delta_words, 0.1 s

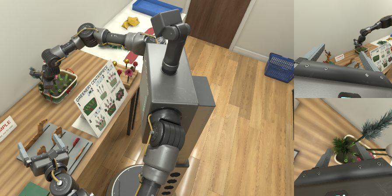R -483 1129 1087, -39 89 25, -33 -39 86, 75. L -276 782 476, -61 7 79, 76 30 57, 110. Base. Camera 1295, 10 72 68, 99 -14 0

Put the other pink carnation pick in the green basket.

R right 34 up 29 away 13 tipnear 3 ccw 1 tipleft 3 L right 1 up 1 away 1 B500500500
